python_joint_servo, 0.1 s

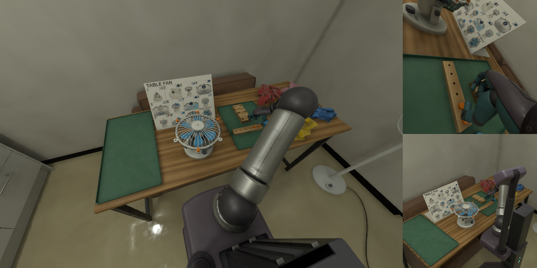R joints 54 54 -1 67 42 72 -116, 477 -378 67, 2 3 -100, 72 69 4, 15, tips 18 26 106, 17 68 108, 7 44 75, -10 40 66, -21 39 59. Torso joints 629. Base. Camera 14 128 708, 59 -18 -79, -30 -95 0
arm.servo_j([0.939, 0.937, -0.016, 1.177, 0.733, 1.250, -2.030])
arm.gripper.move(0.015)
arm.move_thumb(0.018, 0.026, 0.106)
arm.move_index(0.017, 0.068, 0.108)
arm.move_middle(0.007, 0.044, 0.075)
arm.move_ring(-0.010, 0.040, 0.066)
arm.move_little(-0.021, 0.039, 0.059)
torso.move(0.629)
base.move(0.000, 0.000, 0.000)

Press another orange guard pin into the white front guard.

arm.servo_j([0.949, 0.995, -0.022, 1.117, 0.721, 1.268, -2.057])
arm.move_index(0.017, 0.069, 0.108)
arm.move_middle(0.007, 0.044, 0.074)
arm.move_ring(-0.010, 0.041, 0.065)
arm.move_little(-0.022, 0.039, 0.059)
